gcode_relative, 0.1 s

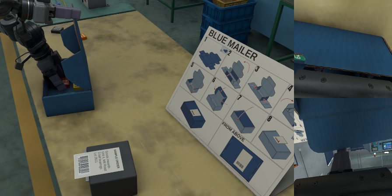R 687 50 1156, 85 45 -28, -47 88 0, 0. L 577 116 869, 33 9 -94, -27 96 0, 67. Base. Camera 928 -792 1489, -3 80 -60, 100 4 0

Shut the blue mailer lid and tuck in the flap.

T1 G91 G1 X-5.7 Y-1.8 Z-4.4 A1.6 B-3.1 C-0.1 S0.0
T2 G91 G1 X0.0 Y0.0 Z0.0 A0.0 B0.0 C0.0 S66.5
